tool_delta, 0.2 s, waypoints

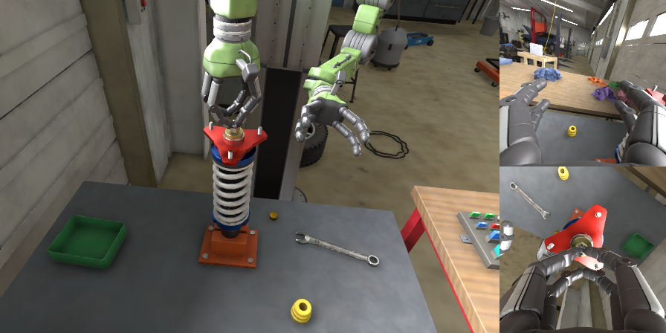R -17 314 508, 0 100 0, -91 0 -42, 5, tips 18 -10 144, 18 10 145, -18 6 142, -18 -5 142. L 195 355 517, -8 1 -100, -98 -17 8, 109, tips 18 62 146, 18 -62 146, -18 -62 147, -18 62 147. Base. Camera 726, 4 65 76, 100 -6 0

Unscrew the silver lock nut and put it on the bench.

R500499502500500501495t501501500i500495498m500503501r500496501 L500500500500500500501t500500500i500499500m500500500r500500500 B500500500
